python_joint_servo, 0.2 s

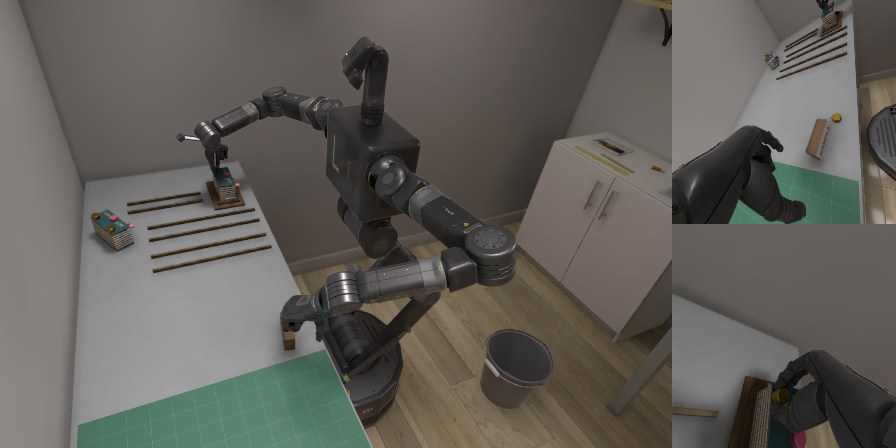R joints 60 72 -70 98 53 -107 132, 377 -528 919, 0 0 -100, -34 -94 0, 17, tips 15 30 124, 24 60 125, 6 63 125, -10 43 56, -22 42 51. L joints 43 100 -59 118 115 -42 -44, 328 377 967, 0 0 -100, -64 77 0, 52, tips 15 -1 124, 15 -93 125, 6 -44 74, -9 -40 66, -21 -39 60. Torso joints 337. Base. Camera 566 1019 1811, -34 -72 -61, -92 39 6
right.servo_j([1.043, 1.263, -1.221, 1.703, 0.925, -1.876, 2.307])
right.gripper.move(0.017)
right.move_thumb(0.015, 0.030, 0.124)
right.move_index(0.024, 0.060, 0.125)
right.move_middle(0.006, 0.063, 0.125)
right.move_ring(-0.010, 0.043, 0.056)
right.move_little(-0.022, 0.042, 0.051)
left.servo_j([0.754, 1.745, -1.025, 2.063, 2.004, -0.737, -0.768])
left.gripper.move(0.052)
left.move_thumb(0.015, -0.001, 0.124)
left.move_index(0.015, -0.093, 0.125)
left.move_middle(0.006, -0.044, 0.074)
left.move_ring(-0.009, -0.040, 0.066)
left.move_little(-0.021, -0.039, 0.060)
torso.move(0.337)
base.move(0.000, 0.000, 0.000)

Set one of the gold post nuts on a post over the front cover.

right.servo_j([1.044, 1.242, -1.212, 1.671, 0.947, -1.913, 2.354])
right.gripper.move(0.003)
right.move_little(-0.021, 0.042, 0.051)
left.servo_j([0.754, 1.745, -1.026, 2.063, 2.005, -0.737, -0.770])
left.move_thumb(0.015, 0.000, 0.124)
